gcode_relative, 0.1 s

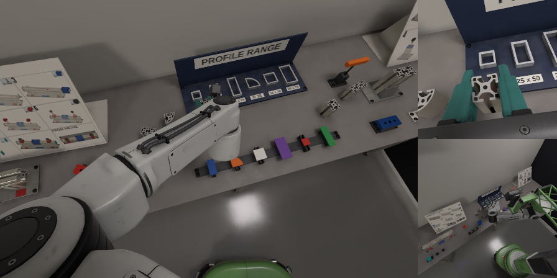R 829 195 126, 81 19 -56, 23 -97 0, 29. Base. Camera 498 192 654, 36 -1 -93, -4 -100 0

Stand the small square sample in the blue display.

G91 G1 X0.0 Y0.0 Z0.0 A0.0 B0.0 C0.0 S12.9
M100 (base) 4.9 -10.7 0.1
